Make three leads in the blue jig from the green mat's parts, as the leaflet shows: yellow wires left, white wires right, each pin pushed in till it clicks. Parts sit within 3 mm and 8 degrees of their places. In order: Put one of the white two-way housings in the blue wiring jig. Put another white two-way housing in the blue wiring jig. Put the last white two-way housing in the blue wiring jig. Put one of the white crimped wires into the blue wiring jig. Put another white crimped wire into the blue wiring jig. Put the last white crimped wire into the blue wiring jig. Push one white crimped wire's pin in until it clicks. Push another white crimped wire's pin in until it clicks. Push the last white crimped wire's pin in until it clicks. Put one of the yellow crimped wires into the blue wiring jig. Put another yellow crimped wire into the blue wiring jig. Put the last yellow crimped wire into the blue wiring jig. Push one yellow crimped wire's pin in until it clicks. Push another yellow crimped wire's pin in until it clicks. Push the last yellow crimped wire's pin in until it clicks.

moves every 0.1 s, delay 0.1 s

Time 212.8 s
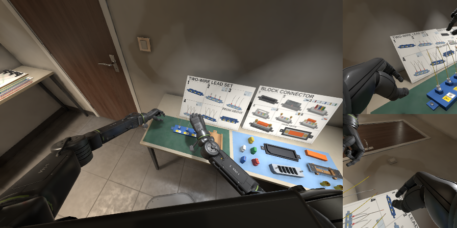C550 R532625348504550586458422547001t513529605i513549606m505537562r491534555l482533550e587620240 L488649366568573510460548422008t513476605i513446605m505463562r492466555l482467550e419595287

R499486519497505540500e461514502
R500487520497506540500e459513504
R500488522497506540500e461510509
R501490525497506540500e468507515
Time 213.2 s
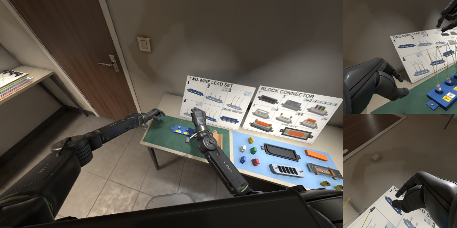C550 R531620355484551585502414552001t513529605i513549606m505537562r491534555l482533550e573625241 L488649366568573510460548422008t513476605i513446605m505463562r492466555l482467550e419595287

R501492527498505540500e479504524
R502495530498505541500e486501529
R503497533497506540500e492499534
R504499535497506541500e495496538
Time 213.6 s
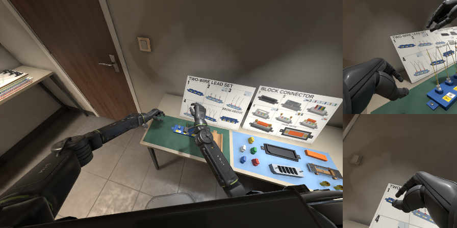C550 R531618363470544585535423553001t513529605i513549606m505537562r491534555l482533550e568626246 L488649366568573510460548422008t513476605i513446605m505463562r492466555l482467550e419595287

R504500536497506540500e495495539
R504500536497505540500e493493538
R504500535497505538500e492493536
R503501532497504534500e492492533
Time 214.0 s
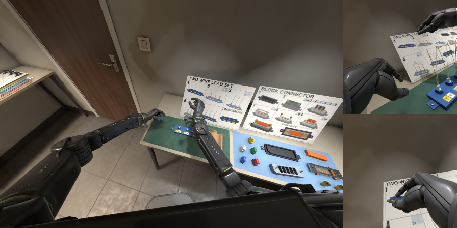C550 R532618376458529586570451551001t513529605i513549606m505537562r491534555l482533550e565625260 L488649366568573510460548422008t513476605i513446605m505463562r492466555l482467550e419595286

R503505526497504528500e490494526
R502509519498503521500e488496518
R502514511499502513500
R501515505
